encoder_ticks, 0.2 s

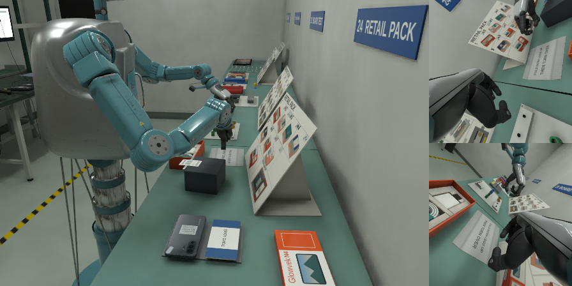R joints 34 26 -46 104 53 -58 -24, 451 -29 84, 15 15 -98, 34 92 19, 16, tips 17 23 107, 17 65 108, 6 44 74. L joints 30 54 -34 111 58 -51 -13, 493 242 122, 22 1 -98, -67 73 -15, 7, tips 18 -31 106, 18 -62 108, 6 -43 74. Torso joints 362. Base. Camera 282 -1152 537, 10 93 -37, 99 -11 -1
2439,2345,1528,3227,2656,1387,1771,16,17,23,107,17,65,108,6,44,74,2388,2658,1661,3306,2707,1464,1899,7,18,-31,106,18,-62,108,6,-43,74,362,0,0,2048

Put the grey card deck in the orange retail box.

2483,2317,1486,3107,2745,1355,1663,8,18,30,107,17,63,108,6,44,74,2439,2621,1603,3247,2813,1454,1714,7,18,-31,106,17,-62,108,6,-43,74,362,0,0,2048
